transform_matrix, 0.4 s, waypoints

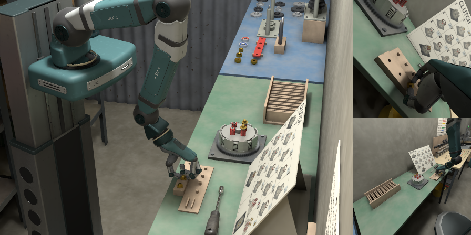R 403 46 17, 8 -19 -98, 92 38 0, 6, tips 17 32 106, 18 61 107, 7 44 68. Base. Camera 1182 -1097 1041, -50 71 -50, 83 56 -2
matrix: -0.374 0.924 0.080 0.403 0.904 0.382 -0.191 0.046 -0.207 0.001 -0.978 0.017; gripper: 0.006; thumb: 0.017 0.032 0.106; index: 0.018 0.061 0.107; middle: 0.007 0.044 0.068
base: 0.000 0.000 0.000

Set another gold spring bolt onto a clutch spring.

matrix: -0.383 0.920 0.080 0.402 0.900 0.391 -0.194 0.046 -0.210 -0.002 -0.978 0.021; gripper: 0.000; thumb: 0.018 0.040 0.102; index: 0.019 0.053 0.104; middle: 0.007 0.044 0.064
base: 0.000 0.000 0.001
